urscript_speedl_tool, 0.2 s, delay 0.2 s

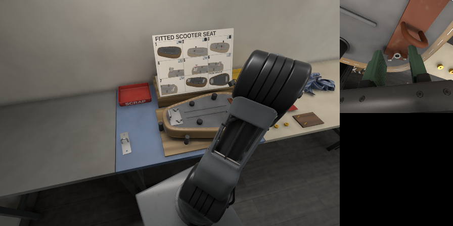R 341 533 465, 0 100 0, 66 0 75, 38. Base. Camera 647, 0 77 64, 100 0 0

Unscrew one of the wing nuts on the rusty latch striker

speedl(in_tool([0.000, 0.000, 0.000, 0.00, 0.02, 2.08]), a=5)
rq_move(152)
set_base([0.000, 0.000, 0.00])
